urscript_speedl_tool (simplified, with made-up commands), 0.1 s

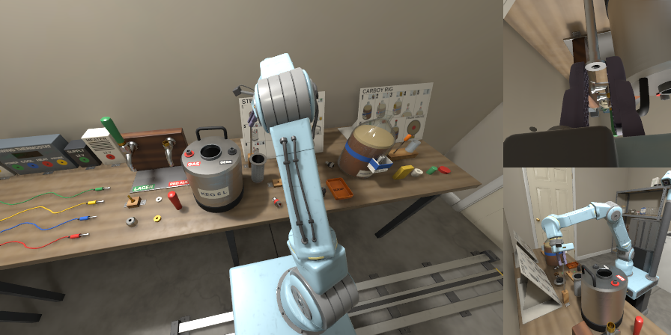R -4 383 612, -42 90 -8, 19 0 -98, 15. Camera 633, 0 73 68, 100 0 0

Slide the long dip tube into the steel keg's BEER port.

speedl(in_tool([-0.062, 0.000, -0.133, 0.00, 0.00, 0.00]), a=5)
rq_move(254)
